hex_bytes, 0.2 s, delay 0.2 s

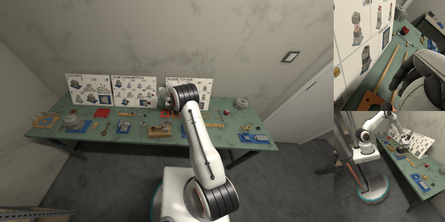R 123 798 664, 7 100 -1, 100 -7 0, 14, tips 24 41 155, 25 92 156, 9 62 106, -14 58 94, -31 56 84. Base. Head 3 49. Camera 1634, 0 76 65, 100 0 0

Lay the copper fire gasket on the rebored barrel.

7FD7F4835800800800E61800800800800800800800800800800800800800800800800800800800800
